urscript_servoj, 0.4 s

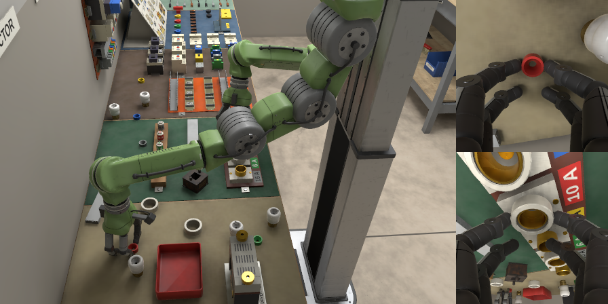R joints -2 -62 48 111 53 -108 -122, 266 -113 55, 12 32 -94, -93 36 0, 44, tips 18 -29 147, 18 31 147, -18 25 146, -18 -25 146. L joints 13 18 39 30 147 105 27, 582 311 16, 0 0 -100, 29 96 0, 24, tips 19 20 147, 18 -20 147, -18 -19 146, -18 20 146. Torso joints 817. Base. Camera 392 1032 927, -7 -76 -64, -100 8 2
servoj([-0.0288, -1.0736, 0.8322, 1.9319, 0.9251, -1.8879, -2.1243]) # right
rq_move(167) # right
set_thumb([0.018, -0.029, 0.147]) # right
set_index([0.018, 0.031, 0.147]) # right
set_middle([-0.018, 0.025, 0.146]) # right
set_ring([-0.018, -0.025, 0.146]) # right
servoj([0.2239, 0.3076, 0.6837, 0.5262, 2.5653, 1.8376, 0.4702]) # left
rq_move(207) # left
set_thumb([0.019, 0.020, 0.147]) # left
set_index([0.018, -0.020, 0.147]) # left
set_middle([-0.018, -0.019, 0.146]) # left
set_ring([-0.018, 0.020, 0.146]) # left
set_torso([0.817])
set_base([0.000, 0.000, 0.0000])

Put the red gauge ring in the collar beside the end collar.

servoj([-0.0267, -1.0685, 0.8238, 1.9269, 0.9189, -1.8760, -2.1340]) # right
rq_move(162) # right
set_thumb([0.018, -0.030, 0.147]) # right
set_middle([-0.018, 0.027, 0.146]) # right
set_ring([-0.018, -0.027, 0.146]) # right
servoj([0.2225, 0.2916, 0.7143, 0.5356, 2.5494, 1.8699, 0.4648]) # left
rq_move(244) # left
set_thumb([0.018, 0.010, 0.143]) # left
set_index([0.018, -0.004, 0.141]) # left
set_middle([-0.018, -0.005, 0.141]) # left
set_ring([-0.018, 0.006, 0.141]) # left
